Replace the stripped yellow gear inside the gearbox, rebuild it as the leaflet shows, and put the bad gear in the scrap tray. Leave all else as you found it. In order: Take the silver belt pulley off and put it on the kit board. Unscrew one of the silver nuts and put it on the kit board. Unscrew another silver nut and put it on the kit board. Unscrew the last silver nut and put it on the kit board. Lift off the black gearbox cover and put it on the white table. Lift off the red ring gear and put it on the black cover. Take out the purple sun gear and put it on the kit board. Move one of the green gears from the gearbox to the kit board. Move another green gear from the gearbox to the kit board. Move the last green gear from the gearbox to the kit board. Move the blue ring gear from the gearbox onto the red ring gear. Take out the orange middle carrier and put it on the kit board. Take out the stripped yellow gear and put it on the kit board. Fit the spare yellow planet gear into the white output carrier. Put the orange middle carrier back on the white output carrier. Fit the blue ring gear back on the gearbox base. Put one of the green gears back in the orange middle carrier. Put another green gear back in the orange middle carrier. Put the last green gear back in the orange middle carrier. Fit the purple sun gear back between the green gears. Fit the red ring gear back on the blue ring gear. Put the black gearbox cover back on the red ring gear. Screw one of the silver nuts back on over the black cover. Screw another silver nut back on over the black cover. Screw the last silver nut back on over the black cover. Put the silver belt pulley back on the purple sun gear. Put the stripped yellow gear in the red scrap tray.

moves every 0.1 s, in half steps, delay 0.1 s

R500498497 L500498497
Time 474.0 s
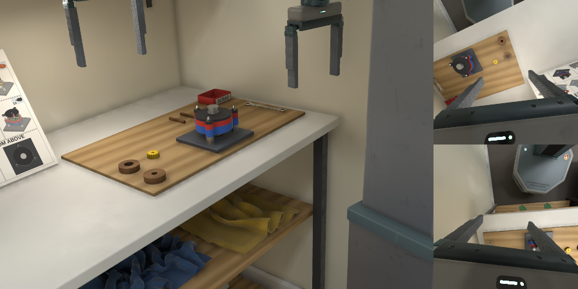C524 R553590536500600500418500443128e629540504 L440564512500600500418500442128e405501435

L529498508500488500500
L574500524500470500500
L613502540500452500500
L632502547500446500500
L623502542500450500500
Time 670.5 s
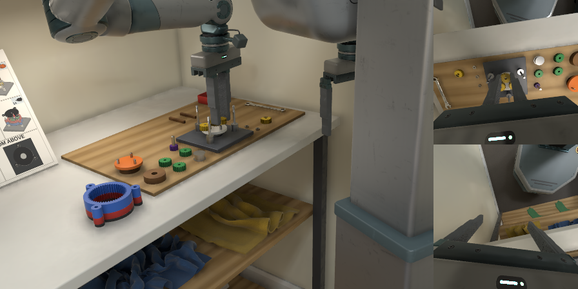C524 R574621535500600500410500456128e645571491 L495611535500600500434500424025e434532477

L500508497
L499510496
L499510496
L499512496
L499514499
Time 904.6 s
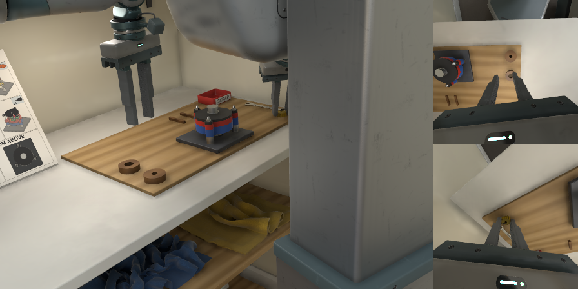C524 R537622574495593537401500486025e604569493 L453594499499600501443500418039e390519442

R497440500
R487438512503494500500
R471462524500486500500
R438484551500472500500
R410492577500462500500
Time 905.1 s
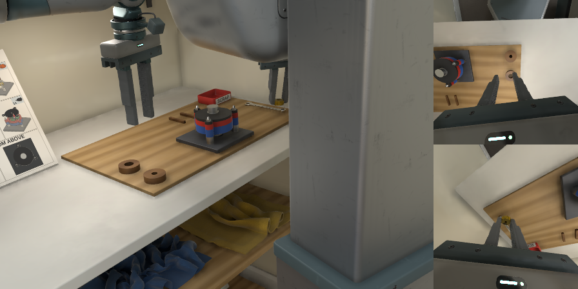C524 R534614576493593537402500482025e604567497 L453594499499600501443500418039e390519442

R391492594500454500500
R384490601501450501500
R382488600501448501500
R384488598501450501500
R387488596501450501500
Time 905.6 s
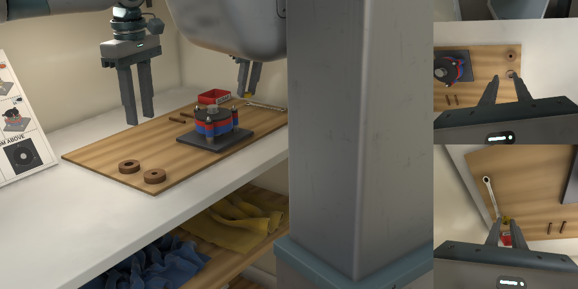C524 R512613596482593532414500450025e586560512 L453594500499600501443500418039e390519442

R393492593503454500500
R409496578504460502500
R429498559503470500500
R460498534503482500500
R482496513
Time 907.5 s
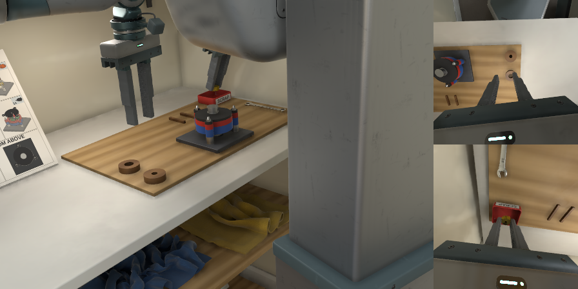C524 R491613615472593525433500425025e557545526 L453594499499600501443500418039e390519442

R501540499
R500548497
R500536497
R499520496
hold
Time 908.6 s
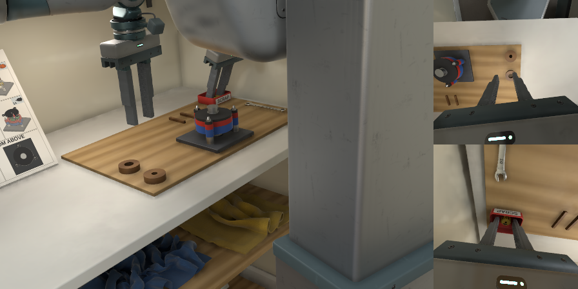C524 R491621615472593525433500425037e553545525 L453594499499600501443500418039e390519442

R502478496
R502448496
R500434497
R500448497
R508476479
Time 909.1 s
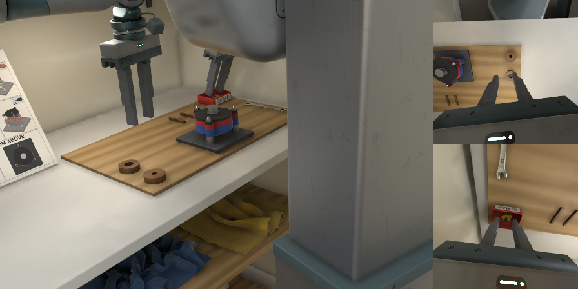C524 R491615615472593525433500425037e556545526 L453594500499600501443500418039e390519442

R523492449
R540498417
R550496395
R553484389
R553468392
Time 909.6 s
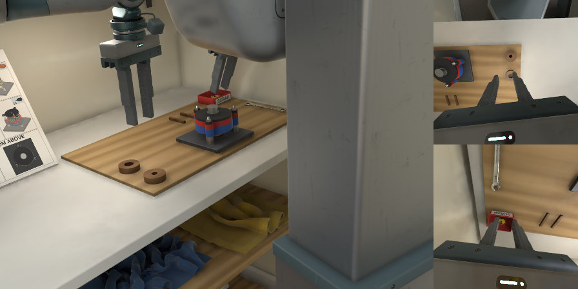C524 R496612605472593526433501426037e569552521 L453594500500600501443500418039e390519442

R544452408
R533444429
R520452454
R510470475
hold
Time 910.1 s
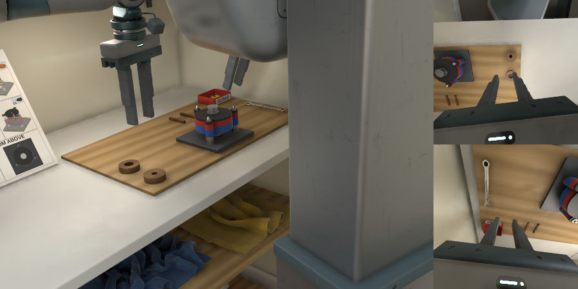C524 R505604587472592526433501426037e587557514 L453594499499600501443500418039e390519442

hold
hold
hold
R499496496
hold
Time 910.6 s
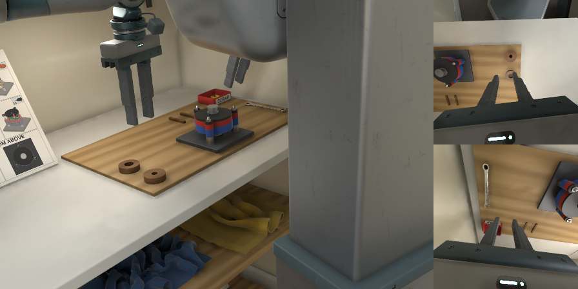C524 R505603586472593525433500425037e588557515 L453594500499600501443500418039e390519442

hold
hold
hold
hold
hold
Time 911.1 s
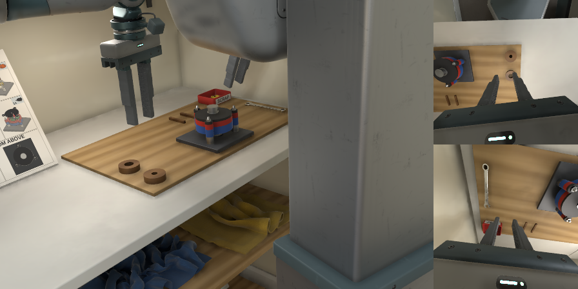C524 R505603586472593525433500425037e588557515 L453594499499600501443500418039e390519442

done
